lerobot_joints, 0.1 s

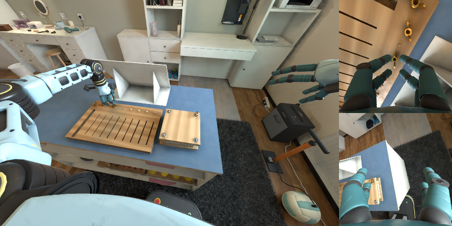R joints 101 68 -76 101 -85 77 -46, 554 -283 1092, 51 27 -82, -7 -93 -35, 112, tips 19 -66 131, 19 66 131, -19 66 131, -19 -66 131. L joints 94 68 -106 69 -84 79 29, 499 508 849, 0 0 -100, 87 49 0, 16, tips 18 16 131, 19 -16 131, -19 -16 131, -19 17 131. Torso joints 629. Base. Head 17 50. Camera 127 23 1331, 62 19 -76, 29 -96 0
{"right_j1.pos": 100.6, "right_j2.pos": 68.3, "right_j3.pos": -76.2, "right_j4.pos": 101.1, "right_j5.pos": -85.2, "right_j6.pos": 77.1, "right_j7.pos": -45.9, "right_grip.pos": 100, "right_thumb_x.pos": 18.6, "right_thumb_y.pos": -66.0, "right_thumb_z.pos": 130.9, "right_index_x.pos": 18.6, "right_index_y.pos": 65.7, "right_index_z.pos": 130.9, "right_middle_x.pos": -18.6, "right_middle_y.pos": 65.5, "right_middle_z.pos": 130.9, "right_ring_x.pos": -18.6, "right_ring_y.pos": -65.6, "right_ring_z.pos": 130.9, "left_j1.pos": 94.2, "left_j2.pos": 68.3, "left_j3.pos": -105.8, "left_j4.pos": 69.3, "left_j5.pos": -84.4, "left_j6.pos": 79.0, "left_j7.pos": 29.3, "left_grip.pos": 14, "left_thumb_x.pos": 18.4, "left_thumb_y.pos": 16.2, "left_thumb_z.pos": 131.3, "left_index_x.pos": 18.6, "left_index_y.pos": -16.0, "left_index_z.pos": 131.3, "left_middle_x.pos": -18.6, "left_middle_y.pos": -15.8, "left_middle_z.pos": 131.0, "left_ring_x.pos": -18.6, "left_ring_y.pos": 16.6, "left_ring_z.pos": 130.8, "t1.pos": 629.3, "forward.pos": 0.0, "left.pos": 0.0, "turn_left.pos": 0.0, "pan.pos": 16.9, "tilt.pos": 49.6}

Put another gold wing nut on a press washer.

{"right_j1.pos": 100.5, "right_j2.pos": 68.4, "right_j3.pos": -76.2, "right_j4.pos": 101.2, "right_j5.pos": -85.3, "right_j6.pos": 76.9, "right_j7.pos": -45.9, "right_grip.pos": 100, "right_thumb_x.pos": 18.6, "right_thumb_y.pos": -65.3, "right_thumb_z.pos": 131.4, "right_index_x.pos": 18.6, "right_index_y.pos": 65.5, "right_index_z.pos": 131.4, "right_middle_x.pos": -18.6, "right_middle_y.pos": 65.4, "right_middle_z.pos": 131.4, "right_ring_x.pos": -18.6, "right_ring_y.pos": -65.4, "right_ring_z.pos": 131.4, "left_j1.pos": 95.3, "left_j2.pos": 68.3, "left_j3.pos": -107.6, "left_j4.pos": 69.9, "left_j5.pos": -83.9, "left_j6.pos": 78.5, "left_j7.pos": 29.7, "left_grip.pos": 14, "left_thumb_x.pos": 18.4, "left_thumb_y.pos": 16.6, "left_thumb_z.pos": 131.3, "left_index_x.pos": 18.6, "left_index_y.pos": -15.9, "left_index_z.pos": 131.3, "left_middle_x.pos": -18.6, "left_middle_y.pos": -15.7, "left_middle_z.pos": 131.1, "left_ring_x.pos": -18.6, "left_ring_y.pos": 16.7, "left_ring_z.pos": 130.7, "t1.pos": 630.6, "forward.pos": 0.1, "left.pos": -0.1, "turn_left.pos": 0.0, "pan.pos": 16.9, "tilt.pos": 49.6}
